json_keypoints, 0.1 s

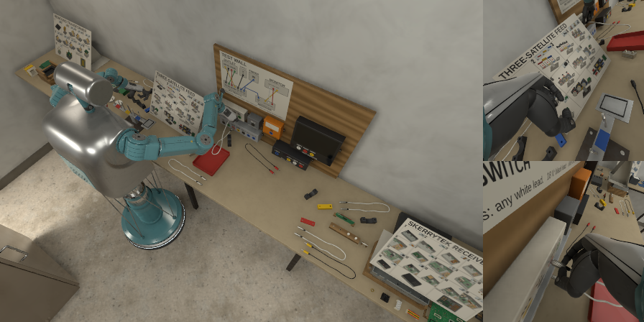R 621 -318 161, 41 22 -88, -4 -97 -25, 0, tips 16 36 106, 19 56 108, 7 44 63. L 406 207 179, -14 -22 -97, -85 53 0, 10, tips 17 -29 107, 18 -65 107, 6 -43 74. Base. Camera -267 -979 1418, 45 30 -84, 56 -83 1
{"right": {"points": [571.8, -344.1, 266.8, 621.7, -308.3, 163.1, 620.9, -327.7, 158.1], "thumb": [16.2, 35.9, 105.6], "index": [18.6, 55.9, 107.9], "middle": [6.7, 44.4, 62.6]}, "left": {"points": [422.2, 233.0, 294.7, 392.7, 214.6, 178.8, 418.4, 198.4, 178.8], "thumb": [17.5, -29.0, 106.5], "index": [17.8, -65.4, 107.4], "middle": [6.3, -43.5, 74.5]}, "base": [0.0, 0.0, 0.000]}

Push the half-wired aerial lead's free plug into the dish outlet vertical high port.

{"right": {"points": [579.8, -342.3, 269.6, 630.0, -306.3, 166.2, 629.3, -325.6, 161.1], "thumb": [20.0, 53.0, 95.1], "index": [22.8, 38.8, 96.6], "middle": [6.7, 44.5, 62.5]}, "left": {"points": [423.3, 233.1, 294.2, 393.6, 214.8, 178.3, 419.5, 198.5, 178.3], "thumb": [17.3, -28.1, 106.3], "index": [17.8, -65.5, 107.5], "middle": [6.3, -43.4, 74.5]}, "base": [0.1, 0.0, 0.000]}
